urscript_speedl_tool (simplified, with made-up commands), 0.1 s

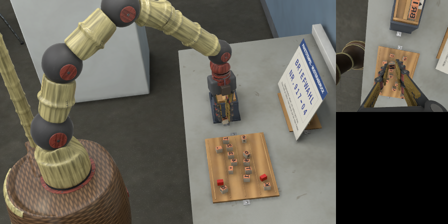R 49 1236 1411, 0 100 -1, 97 0 26, 21. Camera 1385, -8 64 76, 99 13 0

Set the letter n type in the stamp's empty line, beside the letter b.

speedl(in_tool([0.245, 0.041, -0.036, -0.02, -0.01, 0.30]), a=5)
rq_move(230)
